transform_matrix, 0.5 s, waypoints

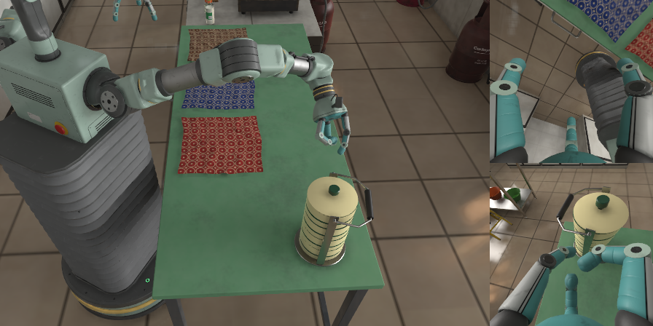R 219 -807 1076, -57 -57 -59, -32 82 -48, 10, tips 0 0 147, 17 9 108, -17 10 108. L 507 90 1141, 0 0 -100, 0 -100 0, 142, tips 0 82 147, 71 -41 147, -71 -41 147. Base. Camera -576 -898 1847, 61 29 -74, 44 -90 1
right matrix: -0.755 -0.321 -0.572 0.219 0.084 0.817 -0.570 -0.807 0.650 -0.478 -0.590 1.076; gripper: 0.010; thumb: 0.000 0.000 0.147; index: 0.017 0.009 0.108; middle: -0.017 0.010 0.108
left matrix: 1.000 0.001 -0.001 0.507 0.001 -1.000 0.002 0.090 -0.001 -0.002 -1.000 1.141; gripper: 0.142; thumb: 0.000 0.082 0.147; index: 0.071 -0.041 0.147; middle: -0.071 -0.041 0.147
base: 0.000 0.000 0.000

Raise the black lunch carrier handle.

right matrix: -0.296 -0.686 -0.665 0.219 -0.189 0.724 -0.663 -0.831 0.936 -0.070 -0.344 1.043; gripper: 0.009; index: 0.016 0.009 0.108
left matrix: 1.000 0.001 0.000 0.507 0.001 -1.000 0.001 0.090 0.000 -0.001 -1.000 1.141
